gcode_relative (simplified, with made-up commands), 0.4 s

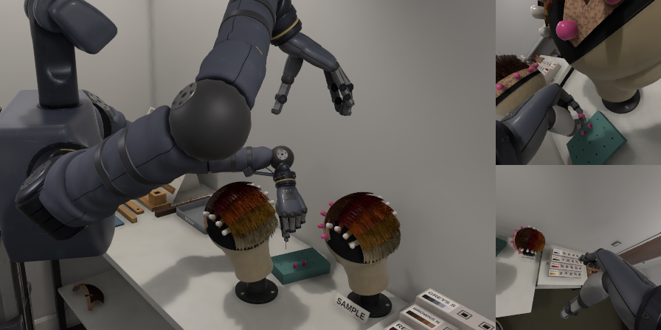R 487 -149 618, 0 0 -100, 100 0 0, 96, tips 15 -12 123, 21 106 124, 4 106 125, -13 107 122, -28 104 102. L 585 248 139, 4 -4 -100, 1 100 -4, 0, tips 15 -36 124, 16 -57 125, 7 -44 65, -10 -41 57, -21 -41 52. Base. Camera 189 -1001 849, 20 91 -36, 98 -21 3

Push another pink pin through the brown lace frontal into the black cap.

T2 G91 G1 X-28.4 Y48.0 Z77.0 A-6.1 B-6.5 C2.2 S0.0
T2 M100 (middle) 0.0 -1.1 -0.7
T2 M100 (ring) -0.9 -0.8 -0.7
